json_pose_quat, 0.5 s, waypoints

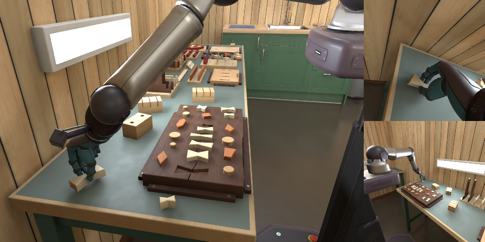R 689 295 32, 0 0 -100, 90 -43 0, 10, tips 15 34 124, 23 60 125, 6 59 125, -10 41 57, -22 41 52. Base. Camera 354 763 429, 18 -88 -43, -98 -19 -1
{"arm": {"position": [0.689, 0.295, 0.032], "rotation": [0.001, -0.846, -0.533, -0.001], "gripper": 0.010, "thumb": [0.015, 0.034, 0.124], "index": [0.023, 0.060, 0.125], "middle": [0.006, 0.059, 0.125], "ring": [-0.010, 0.041, 0.057], "little": [-0.022, 0.041, 0.052]}, "base": [0.000, 0.000, 0.000]}

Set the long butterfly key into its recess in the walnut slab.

{"arm": {"position": [0.652, 0.288, 0.075], "rotation": [0.000, -0.739, -0.673, -0.002], "gripper": 0.000, "thumb": [0.015, 0.047, 0.120], "index": [0.022, 0.054, 0.123], "middle": [0.006, 0.053, 0.122], "ring": [-0.010, 0.042, 0.056], "little": [-0.022, 0.042, 0.051]}}
